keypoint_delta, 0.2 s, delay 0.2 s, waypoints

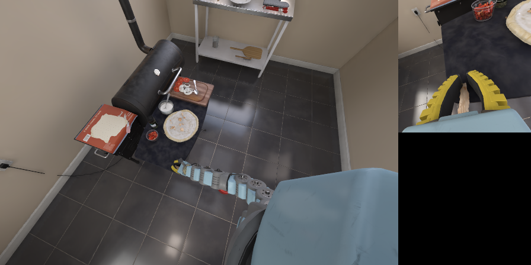R -174 943 188, -72 61 33, 42 1 91, 14. Base. Camera 1696, 0 91 42, 100 0 0

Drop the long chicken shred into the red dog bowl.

R501500499503500510500499501 B500500500
